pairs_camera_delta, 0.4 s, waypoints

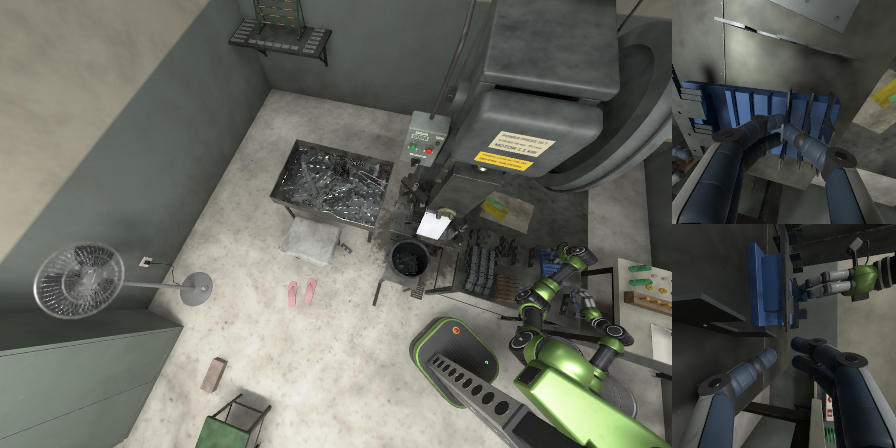R 1338 385 1249, -5 -82 57, -11 -56 -82, 16, tips 0 -17 145, 12 16 146, -12 16 147. L 1263 200 1312, 21 47 86, 20 -88 43, 0, tips 0 6 145, 12 -7 146, -12 -7 146. Base. Camera 2167, -9 -33 -94

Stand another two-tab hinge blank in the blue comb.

R: grip=+1 thumb thumb_x=+0 thumb_y=+0 thumb_z=-1 index index_x=+0 index_y=+0 index_z=+0 middle middle_x=+0 middle_y=+0 middle_z=+0 | L: position x=+1 y=+1 z=+3 rotation rx=+0.0 ry=+0.0 rz=+0.0 thumb thumb_x=+0 thumb_y=-8 thumb_z=-4 index index_x=+0 index_y=+7 index_z=-3 middle middle_x=+0 middle_y=+7 middle_z=-3 | base forward=+0 left=+0 turn_left=+0.0
